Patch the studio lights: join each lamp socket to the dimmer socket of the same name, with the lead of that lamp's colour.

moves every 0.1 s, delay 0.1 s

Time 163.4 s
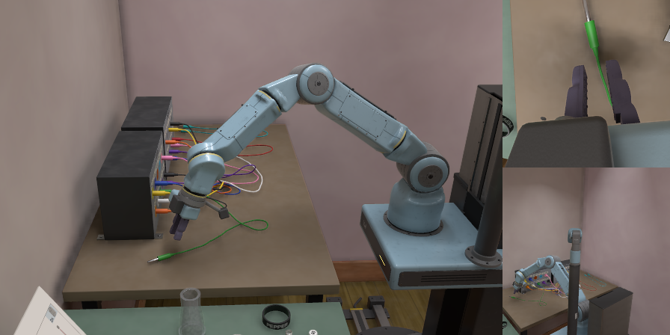C525 R454674514462591481455500589019e536589557

hold
R496509499500497501500
R492517497500494501500
R489525495500495500500
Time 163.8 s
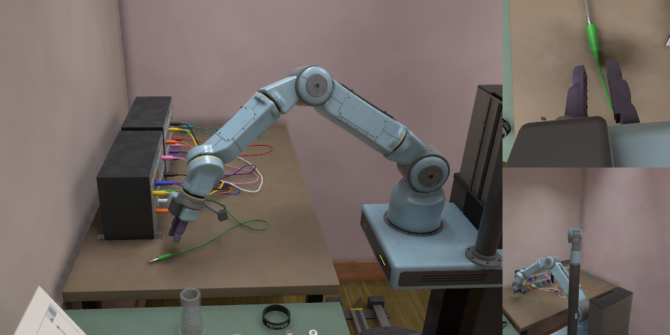C525 R453676513462590480452499588019e536590557

R490525494
R492521494
R494515496500500500480
R496508500
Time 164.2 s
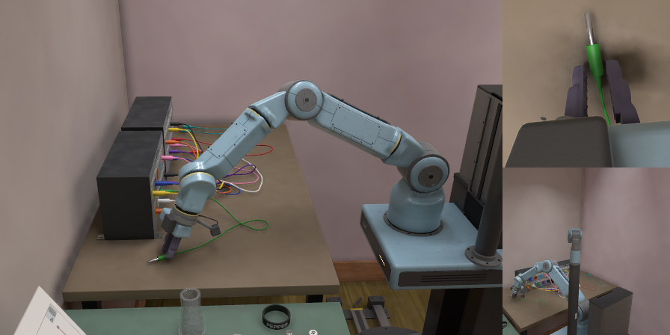C525 R448687511463591479449500586019e529600555

R497503502
hold
R499500501
hold
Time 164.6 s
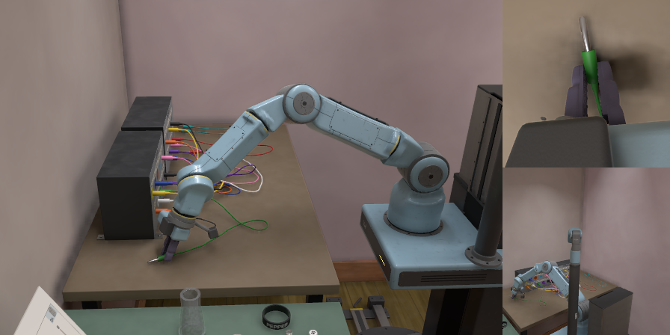C525 R447688511463591479449500586011e529601555

hold
R504490503
R509479505
R514467508
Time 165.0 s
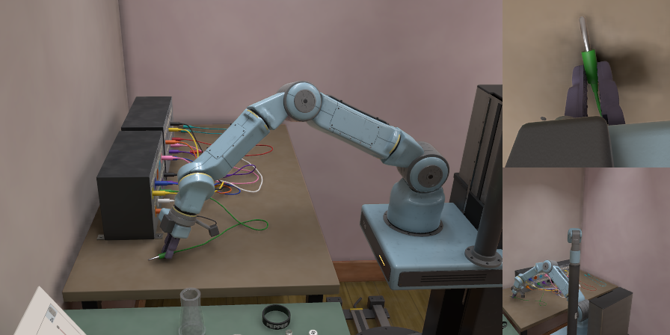C525 R448685512463590479450500586011e530599556

R517459509
R518455511
R518454511
R518455511
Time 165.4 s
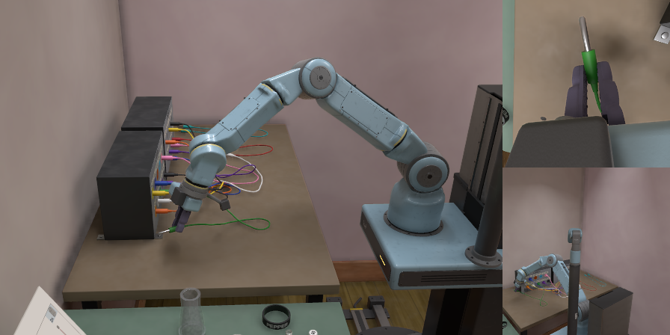C525 R456667516463590479450499586011e538586560

R517458510
R513468508
R509478504
R504489502
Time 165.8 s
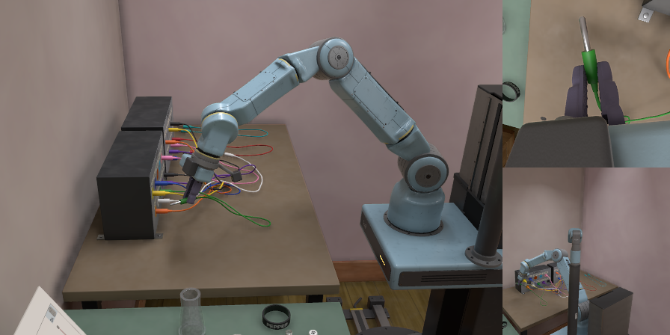C525 R462651520463590479450500586011e548574565

hold
hold
hold
B500499500
B500494500
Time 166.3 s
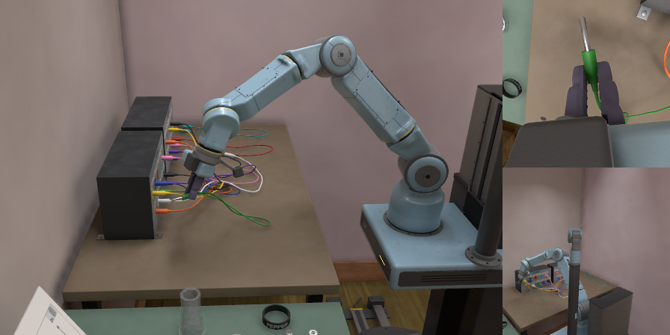C525 R463649521463591479449500586011e550573565

B500485500
B500475500
B500465500
B500455500
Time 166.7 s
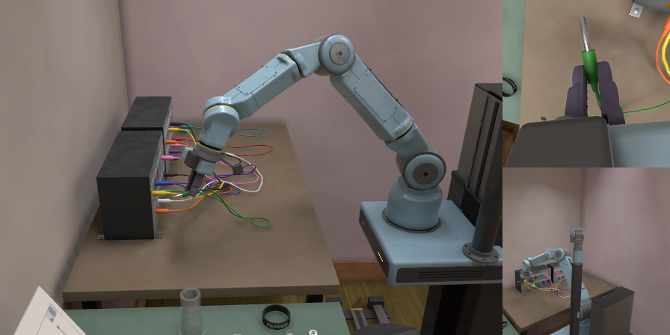C525 R463649526463591479449499586011e550573571

B500448500
B500443500
B500439500
B500436500
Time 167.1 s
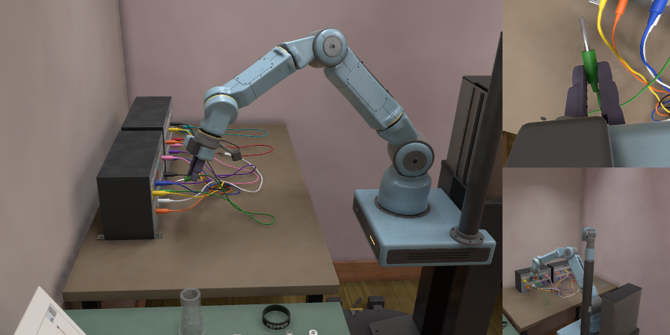C525 R462649548463591479449500586011e548573593

B500434500
B500436500
B500439500
B500442500
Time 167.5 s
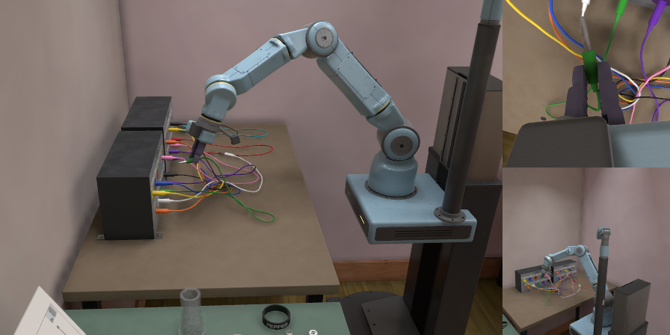C525 R460649576463591479449500586011e547573621

B500448500
B500456500
B500465500
B500475500
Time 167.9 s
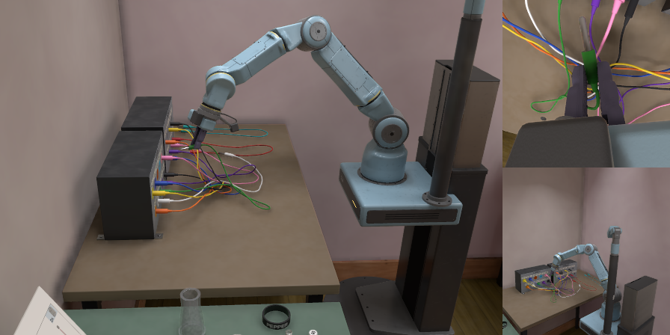C525 R459649601463591479449500586011e545573647

B500484500
hold
hold
hold
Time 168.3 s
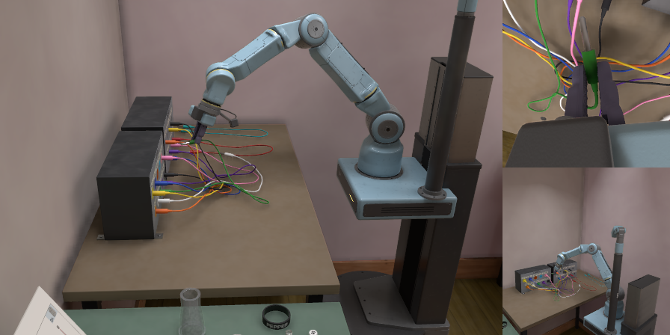C525 R458649607463590479449500586011e545573652

hold
R500500501
hold
hold
R498500509500503500500
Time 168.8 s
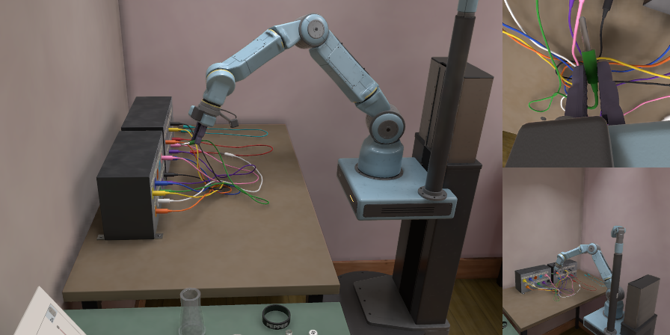C525 R458649607463591479449500586011e545573651

R495500520500507500500
R492500531500511500500
R490500539500515500500
R489500543500516500500
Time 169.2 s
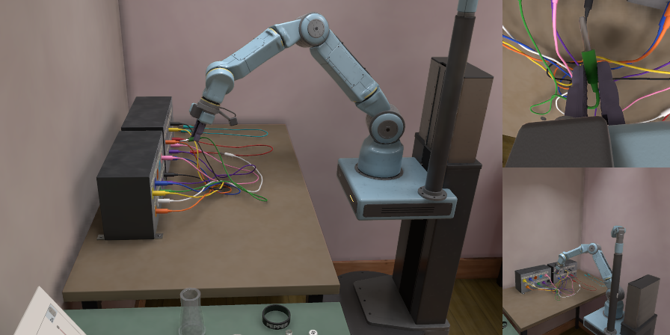C525 R457649615461591482458500591011e546572653

R488500544500516500500
R488500543500517500500
R489503539500516500500
R488511531501512500500
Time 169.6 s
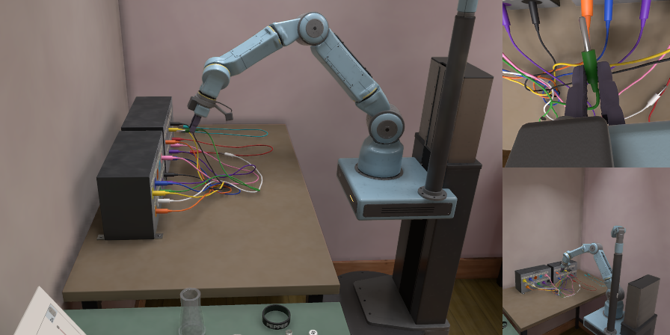C525 R452649633458590492482500598011e547572656

R486518522501508500500
R487521512
R491518504
R495510500
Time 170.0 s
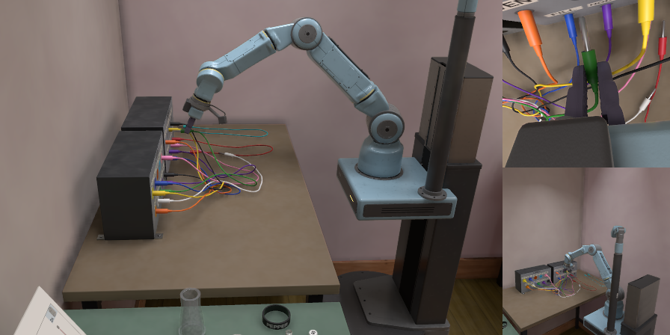C525 R446657644458591498495499600011e541577657

R498503499
hold
hold
hold
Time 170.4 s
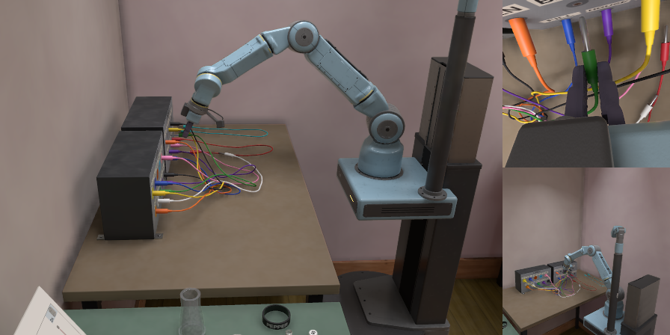C525 R445658644457590498495499600011e540578657

hold
hold
R500500499
hold
hold
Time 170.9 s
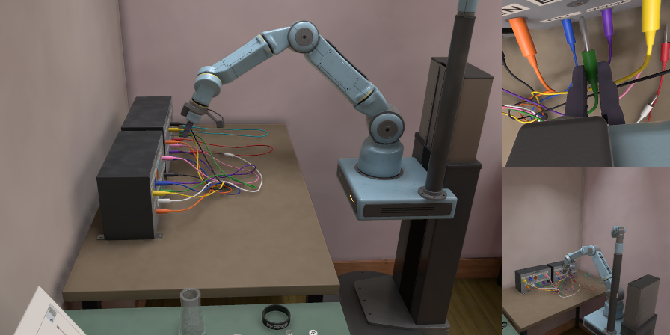C525 R445658643458591498494499600011e540578657

hold
R496500499499499502500
R492501499499498504500
R490501500500498503500
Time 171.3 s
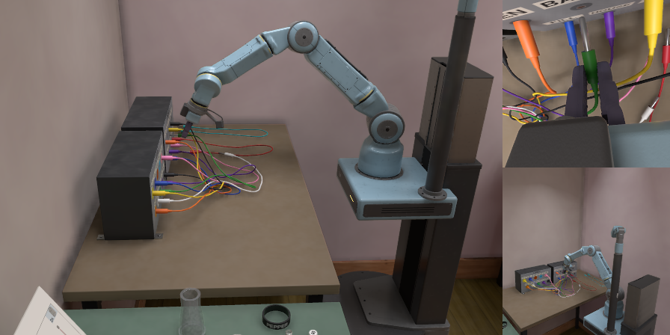C525 R443658643455589497493500600011e540579657

R490500500
R488500499
R486500498
R484500498
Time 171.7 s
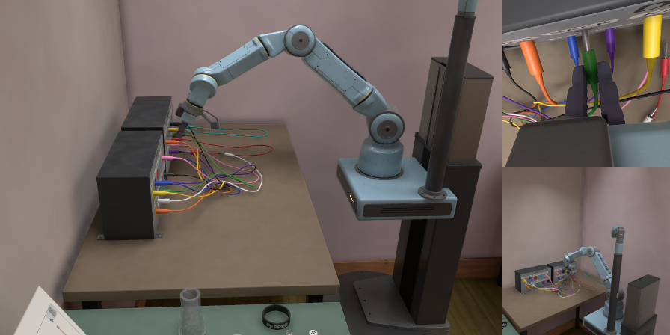C525 R439659643455589497493500600011e537582657

R482500498
R483500498
R485500498
hold
